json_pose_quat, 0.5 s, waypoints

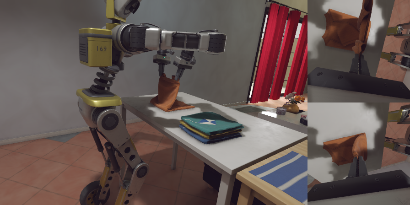R 390 -90 958, -13 26 -96, -99 0 13, 4. L 398 80 957, -15 -24 -96, -99 7 14, 4. Base. Camera -388 -944 1130, 56 78 -28, 82 -57 6
{"right": {"position": [0.390, -0.090, 0.958], "rotation": [0.045, -0.694, 0.705, 0.140], "gripper": 0.004}, "left": {"position": [0.398, 0.080, 0.957], "rotation": [0.140, 0.680, -0.719, 0.037], "gripper": 0.004}, "base": [0.000, 0.000, 0.000]}

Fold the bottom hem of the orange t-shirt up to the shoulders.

{"right": {"position": [0.435, -0.092, 0.917], "rotation": [0.042, -0.693, 0.704, 0.146], "gripper": 0.006}, "left": {"position": [0.443, 0.077, 0.915], "rotation": [0.148, 0.676, -0.721, 0.032], "gripper": 0.006}}
